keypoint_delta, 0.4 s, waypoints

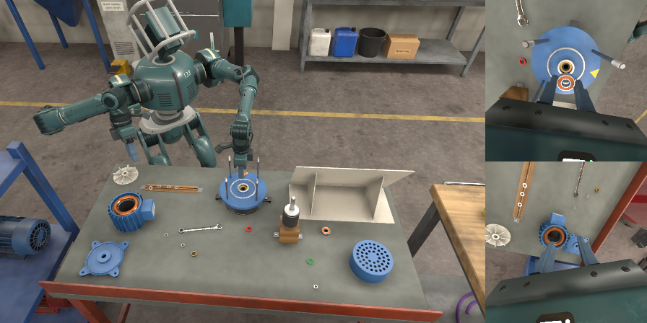R -399 751 815, 10 96 -25, 55 -27 -79, 42. L -16 902 876, 0 100 1, 10 -1 100, 33. Base. Camera 1839, -1 69 72, 100 1 0

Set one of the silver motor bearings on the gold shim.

R500500500 L504556502496500489499500511 B500500500
